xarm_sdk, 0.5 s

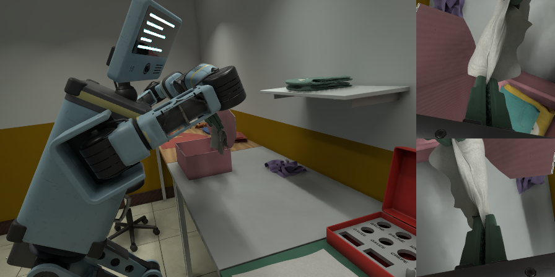R 470 94 256, 46 10 -89, 89 -6 45, 3. L 466 197 254, 47 -8 -88, -88 -4 -47, 3. Base. Camera 146 -902 466, 25 94 -24, 95 -28 -10
right.set_servo_cartesian([469.8, 93.6, 255.9, 153.0, -6.4, 89.4])
right.set_gripper_position(20)
left.set_servo_cartesian([466.1, 197.2, 254.5, -152.0, -5.0, -89.9])
left.set_gripper_position(20)
base.move(0.0, 0.0, 0.0)

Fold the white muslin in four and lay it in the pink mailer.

right.set_servo_cartesian([469.8, 93.4, 255.9, 153.0, -6.3, 89.3])
right.set_gripper_position(0)
left.set_gripper_position(41)
base.move(-5.3, 84.1, 0.0)
